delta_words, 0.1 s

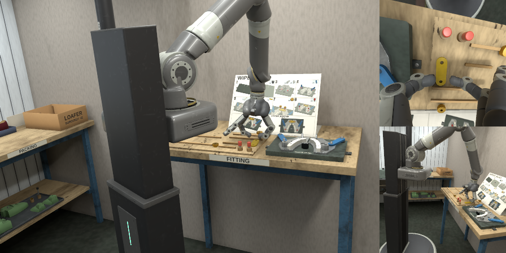R 242 484 1448, -9 99 4, -92 -10 38, 29, tips 0 -27 158, 30 122 159, 0 25 160, -30 123 159. Base. Camera 523, -2 27 96, 100 9 0

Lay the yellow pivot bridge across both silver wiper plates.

R down 3 near 1 tipaway 0 close 1t500499500i500503497m500500500r500502499 B500500500
